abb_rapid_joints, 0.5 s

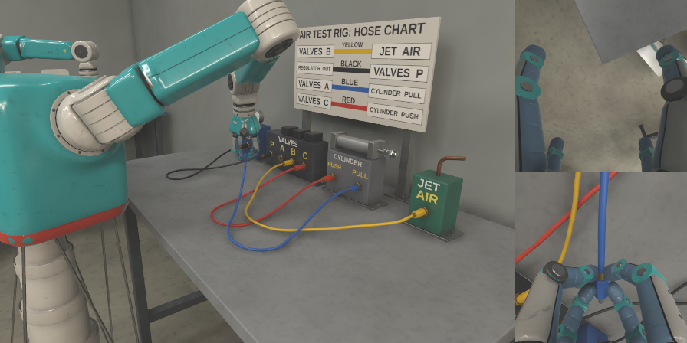R joints 116 68 -116 111 108 -55 -27, 466 -248 98, 13 10 -99, 13 98 12, 14, tips 0 -12 120, 12 0 120, 0 15 122, -15 0 122. L joints 104 89 -87 123 -69 86 -36, 370 326 170, 0 0 -100, 0 -100 0, 126, tips 0 73 123, 73 0 123, 0 -73 123, -73 0 123. Torso joints 383. Base. Camera -329 -869 385, 77 56 -31, 59 -81 -1
T_ROB_R: MoveAbsJ [116.1,68.1,-115.6,111.2,108.2,-55.2,-26.7], vmax, fine, tool0;
T_ROB_R: g_MoveTo 13.8;
T_ROB_R: Set_thumb [0.0,-11.8,120.3];
T_ROB_R: Set_index [11.8,0.0,120.3];
T_ROB_R: Set_middle [0.0,15.4,122.2];
T_ROB_R: Set_ring [-15.4,0.0,122.1];
T_ROB_L: MoveAbsJ [104.2,89.2,-86.6,123.1,-69.0,86.4,-36.2], vmax, fine, tool0;
T_ROB_L: g_MoveTo 126.1;
T_ROB_L: Set_thumb [0.0,72.7,123.1];
T_ROB_L: Set_index [72.8,0.0,123.1];
T_ROB_L: Set_middle [0.0,-72.8,123.1];
T_ROB_L: Set_ring [-72.8,0.0,123.1];
Set_torso [383.0];
Set_base [0.0,0.0,0.0];

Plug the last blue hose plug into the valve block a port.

T_ROB_R: MoveAbsJ [116.0,53.7,-118.9,95.5,111.4,-54.7,9.5], vmax, fine, tool0;
T_ROB_R: g_MoveTo 0.0;
T_ROB_R: Set_thumb [0.0,8.6,106.8];
T_ROB_R: Set_index [-17.4,0.0,97.0];
T_ROB_R: Set_middle [0.0,-19.7,95.0];
T_ROB_R: Set_ring [19.8,0.0,94.9];
T_ROB_L: MoveAbsJ [104.1,89.1,-86.6,123.1,-69.0,86.3,-36.2], vmax, fine, tool0;
Set_torso [383.9];
